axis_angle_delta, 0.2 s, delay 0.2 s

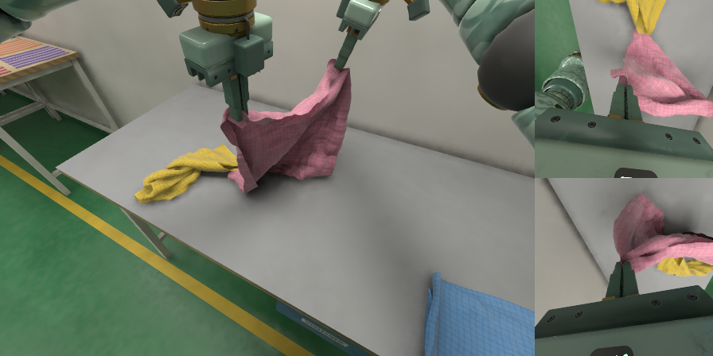R 715 -163 429, 18 16 -97, -87 49 -8, 2. L 514 46 427, 9 0 -100, 73 -68 6, 2. Base. Head 0 48. Camera 198 0 616, 67 0 -74, 0 -100 0

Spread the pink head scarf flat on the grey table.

right position: 0.5 2.2 2.2; rotation: 0.70 -0.65 -0.29 5.3; gripper: 0.0
left position: -0.3 2.2 2.2; rotation: 0.90 -0.40 0.17 6.6; gripper: 0.0
base: 0.0 0.0 0.0
